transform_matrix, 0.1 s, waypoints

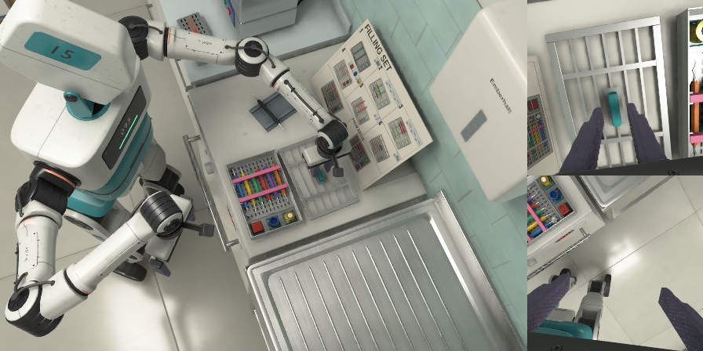R 376 -213 345, 0 0 -100, 0 -100 0, 128. L 622 208 50, 0 0 -100, -73 -68 0, 34. Base. Camera 632 -430 1576, -10 34 -93, 93 36 3
right matrix: 1.000 0.000 0.000 0.376 0.000 -1.000 0.000 -0.213 0.000 0.000 -1.000 0.345; gripper: 0.128
left matrix: 0.684 -0.729 -0.003 0.622 -0.729 -0.684 0.005 0.208 -0.006 -0.001 -1.000 0.050; gripper: 0.034
base: 0.000 0.000 0.000

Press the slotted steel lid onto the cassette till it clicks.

left matrix: 0.698 -0.716 -0.005 0.622 -0.716 -0.698 -0.003 0.208 -0.001 0.006 -1.000 0.034; gripper: 0.036
base: 0.000 0.000 -0.001
